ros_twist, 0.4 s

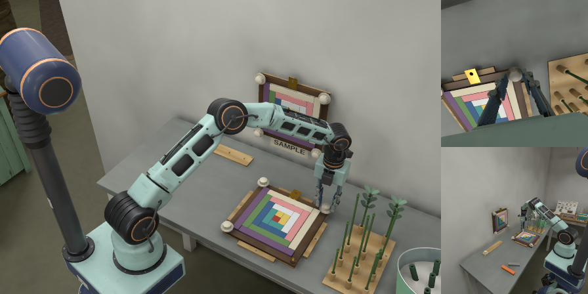R 611 -239 60, 0 -1 -100, 22 -98 1, 38. Base. Camera -365 -722 1205, 54 53 -65, 68 -73 -3

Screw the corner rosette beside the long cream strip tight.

twist: {linear: {x: -0.002, y: 0.002, z: -0.005}, angular: {x: 0.00, y: 0.02, z: 2.10}}
gripper: {position: 0.038}
cmd_vel: {linear: {x: 0.000, y: 0.000}, angular: {z: 0.000}}
